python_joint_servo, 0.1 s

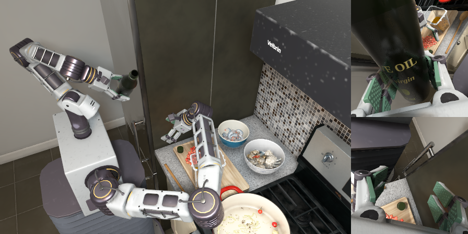R joints 103 44 -88 112 -40 75 -82, 383 4 225, -42 52 -74, 57 79 23, 92. L joints 36 138 53 136 -34 70 20, 237 91 445, 76 -11 -64, -53 -68 -51, 60. Torso joints 321. Camera 49 -896 1192, 28 68 -68, 91 -41 -3
right.servo_j([1.804, 0.764, -1.537, 1.962, -0.702, 1.310, -1.433])
right.gripper.move(0.092)
left.servo_j([0.633, 2.413, 0.925, 2.369, -0.595, 1.214, 0.345])
left.gripper.move(0.060)
torso.move(0.321)

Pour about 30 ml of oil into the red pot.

right.servo_j([1.732, 0.835, -1.444, 1.970, -0.492, 1.303, -1.488])
left.servo_j([0.628, 2.411, 0.931, 2.373, -0.588, 1.200, 0.346])
left.gripper.move(0.051)
torso.move(0.320)
